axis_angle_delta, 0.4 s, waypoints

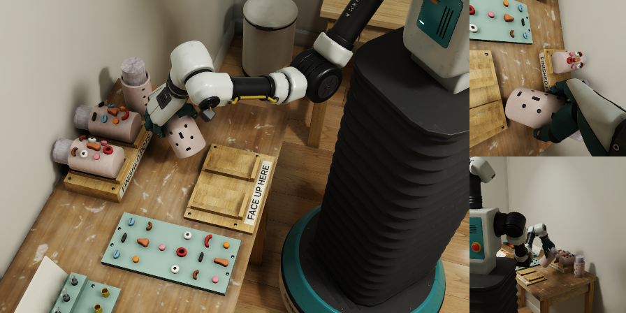R 524 -259 141, -38 -24 -89, 92 -18 -34, 69, tips 15 6 125, 21 90 126, 4 90 125, -12 88 122, -28 89 109. Base. Camera 857 549 1107, -32 -53 -78, -86 51 1

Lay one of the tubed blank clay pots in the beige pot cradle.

position: 1.7 3.3 0.2; rotation: 0.71 -0.11 0.70 18.1; gripper: 5.4; thumb: -0.1 3.8 -0.7; index: 0.0 -2.1 -0.1; middle: 0.0 -1.3 -0.1; ring: 0.1 -0.6 0.0; little: 0.0 0.0 0.0
base: 0.0 0.0 0.0
